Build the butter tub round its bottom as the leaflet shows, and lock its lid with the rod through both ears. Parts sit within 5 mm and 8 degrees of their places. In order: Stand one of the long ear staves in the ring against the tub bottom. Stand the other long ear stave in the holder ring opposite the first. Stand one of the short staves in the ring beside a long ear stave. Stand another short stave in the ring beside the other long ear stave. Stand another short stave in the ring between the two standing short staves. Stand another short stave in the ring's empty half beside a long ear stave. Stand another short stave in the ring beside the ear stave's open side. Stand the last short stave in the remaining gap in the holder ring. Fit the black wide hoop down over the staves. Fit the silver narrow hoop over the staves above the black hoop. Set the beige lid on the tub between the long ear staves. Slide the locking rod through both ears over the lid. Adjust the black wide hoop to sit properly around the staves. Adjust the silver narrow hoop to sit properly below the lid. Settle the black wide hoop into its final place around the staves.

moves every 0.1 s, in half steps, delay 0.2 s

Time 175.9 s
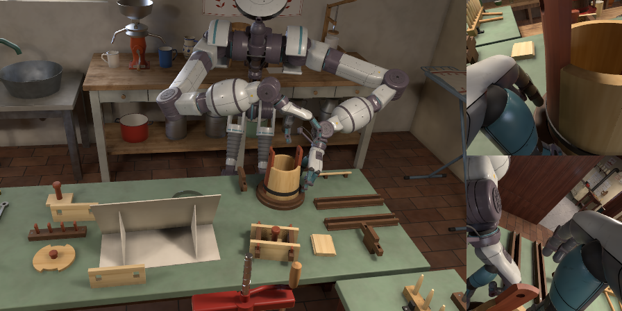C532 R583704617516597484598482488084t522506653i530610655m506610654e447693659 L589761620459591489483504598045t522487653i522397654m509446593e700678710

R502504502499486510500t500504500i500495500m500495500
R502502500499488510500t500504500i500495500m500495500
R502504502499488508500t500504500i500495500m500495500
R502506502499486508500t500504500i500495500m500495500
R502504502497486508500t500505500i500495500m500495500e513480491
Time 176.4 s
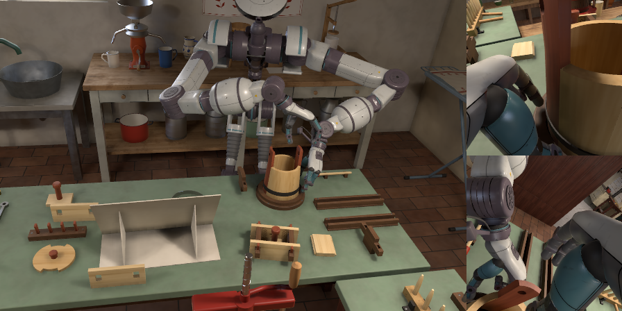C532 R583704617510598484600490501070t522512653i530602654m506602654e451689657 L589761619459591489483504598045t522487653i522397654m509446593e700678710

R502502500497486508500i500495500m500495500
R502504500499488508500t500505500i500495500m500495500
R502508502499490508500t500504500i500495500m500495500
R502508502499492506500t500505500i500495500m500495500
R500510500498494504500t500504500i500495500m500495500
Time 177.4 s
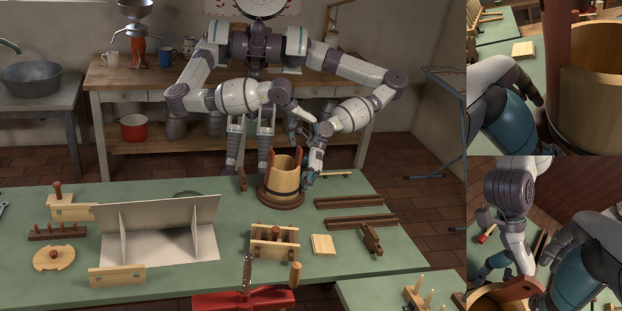C532 R584708618503598483599500516044t522524653i530589655m506588654e455686655 L589761620459591489483504598045t522487653i522397654m509446593e700678710

Rt500502500i501500500m500500501
R500506500t500501500i501500500m500499500
R500520500t500499500i500501500 L498502498
R500532500t500507499i499494499m500497499 L496504498
R500532500t500501500i500498500m500497500 L494504499
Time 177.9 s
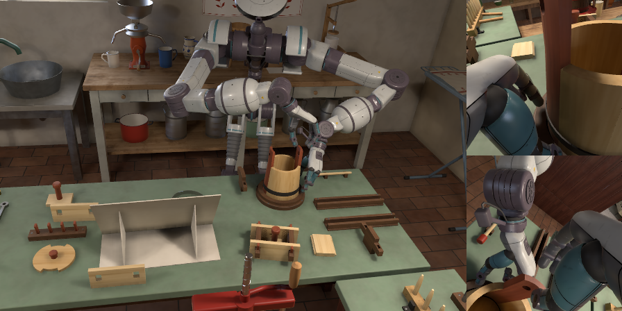C532 R584708618503598483599500516036t522530653i530586654m506587655e455686655 L589761620459591489483504598045t522487653i522397654m509446593e700678710

R500524500t500503501i500497501m500496501 L496502498
R500520500t500498501i500502501m500501501
R500516502t500507499i500496499m500498499 L498502500
Rt500501500i500498500m500497500 L496502500
Rt500504500i500495500m500495500 L496500498
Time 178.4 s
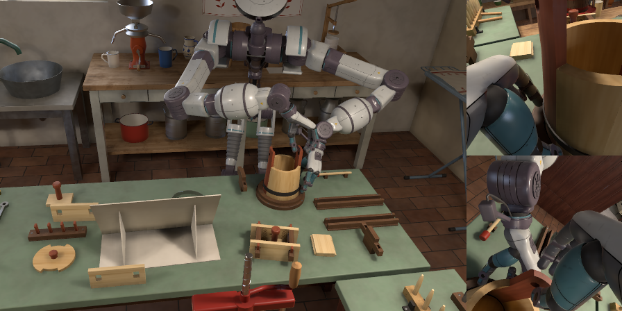C532 R584715618503598483599500516030t522533653i530583655m506583655e455690656 L588762619459591489483504598045t522487653i522397654m509446593e700679709

R500504500t500502501 L496500498
Rt500503500i500495500m500495500 L496500498
R500506500t500504500i500495500m500495500 L496500500
Rt500505500i500495500m500495500 L496500500
R500504500i500495500m500495500
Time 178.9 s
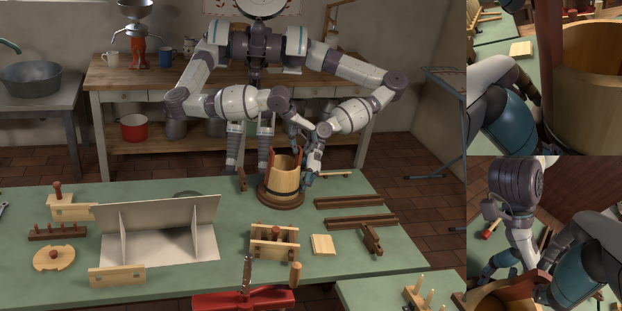C532 R584716618503598483599500516019t522538653i530577655m506578655e455691656 L587762619459591489483504598045t521487653i521397654m509446593e699679708

Rt500504500i500495500m500495500
Rt499500500i500495500m500495500
Ri500499500m500494500
Rm500494500
Rt501509498i500494498m500498499
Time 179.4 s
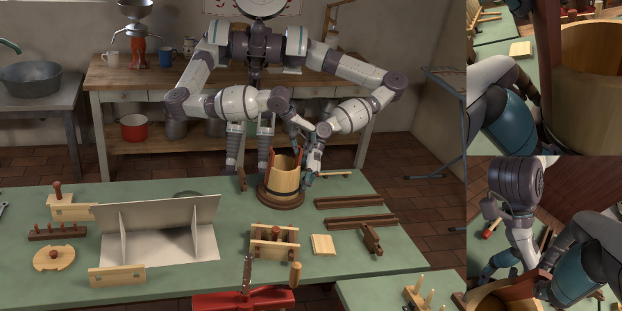C532 R584717618503598483599500516009t522541654i530571655m506571655e455691656 L587762619459591489483504598046t521487653i521396654m509446593e699679708

Rt502520494i500487496m500496497 L496500498i500501500
Rt503530489i499481493m500493495 L494500499i500501501
Rt503530488i499480492m501491495 L490500499
Rt503530488i499480491m501490495 L488500499498500500500
R500504500 L486502499t502500500
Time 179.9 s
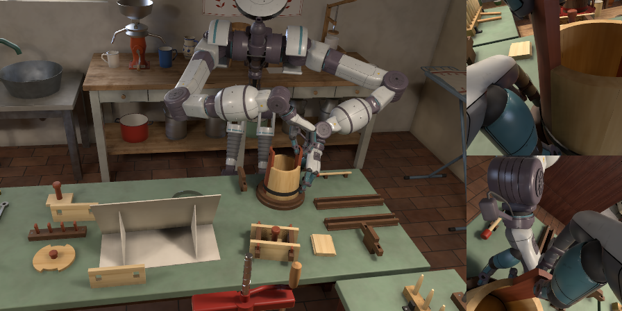C532 R584717618503598483599500516005t522543653i530569655m506569654e455691656 L587762619459591489483504598046t520487653i520396655m509446593e699680708

R498506500 L484502498i502502500
R498508500 L482502498t504500501
hold
Lt506500501
Li503503500
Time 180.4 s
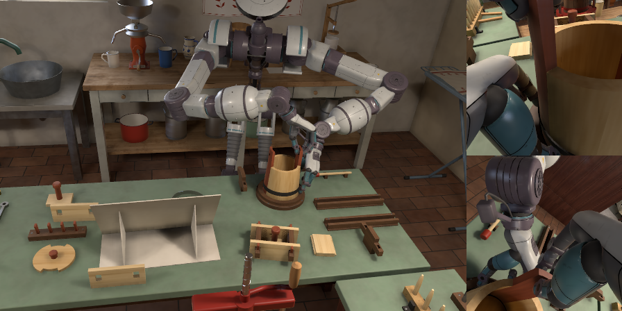C532 R584717618503598483599499516005t522543653i531569655m506568654e455691656 L586762619459591489482504598046t518487653i520396655m509446593e699680707

Lt507500500
Lt508500500
R498508498 L484500497i503504500
L484498498t509499501i504504500
L484496498
R498510500 L484492499t510499501
L482490500
L482488498t511499500
R496512498 L482486498t511498500
L484484498t512498500i505505500
L484486499
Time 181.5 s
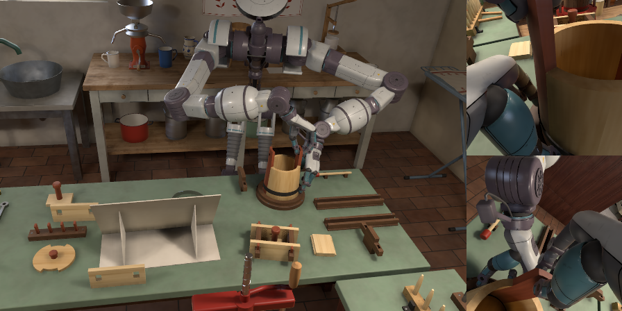C532 R584717618503598483599499516005t522543653i531568654m506568654e455692656 L586761619460591489482504598047t519489653i520396654m509446593e699680707

Rm500493497 Lt512497501i505505501
hold
Li504505501
R498510500 Lt510496500
Lt510497500i503504500
L486496497
